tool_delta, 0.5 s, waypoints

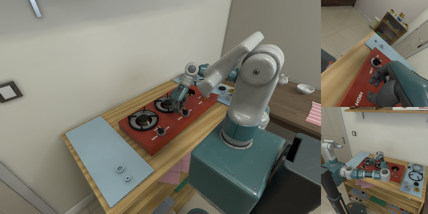R 84 559 698, -1 100 1, -70 0 -71, 17, tips 15 31 125, 24 63 126, 7 63 125, -10 41 66, -22 39 59. Base. Camera 1558, -2 61 79, 100 4 0

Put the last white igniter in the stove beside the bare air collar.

R500500500500500500501t500500500i500500500m500500500r500500500l500500500 B496394501
